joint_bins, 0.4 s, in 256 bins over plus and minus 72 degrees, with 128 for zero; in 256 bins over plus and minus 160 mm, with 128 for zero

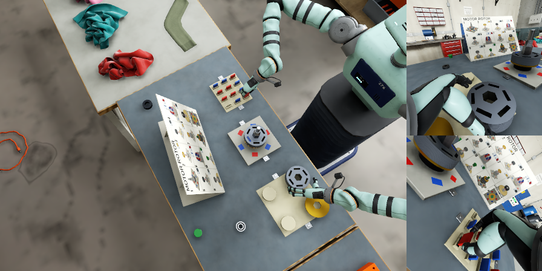R joints 53 83 -60 128 62 -78 92, 462 -302 45, 0 -13 -99, 100 -1 0, 13, tips 13 20 104, 13 55 105, 5 36 61. L joints 86 77 -107 110 59 -2 83, 499 178 48, -11 -63 -77, -98 17 0, 81, tips 13 19 99, 18 -98 99, 3 -98 100. Torso joints 230. Base. Camera 930 186 1279, -14 -31 -94, -86 50 -4

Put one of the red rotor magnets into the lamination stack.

150 109 129 109 151 102 136 0 128 130 128 128 126 128 128 128 126 128 128 128 128 128 128 128 255 128 128 128 128 128 128 128 128 128 128 128 128 128
